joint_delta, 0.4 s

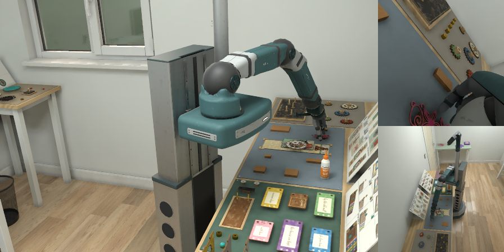R joints -86 80 61 -1 -20, 111 711 19, 21 6 -98, -20 98 2, 39, tips 15 10 125, 15 84 126, 6 43 74. Torso joints 776. Base. Camera 785 -1009 807, -61 70 -37, 77 63 -6

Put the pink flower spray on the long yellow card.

R500501500500496493t500504500i500494500m500500500 B500500500
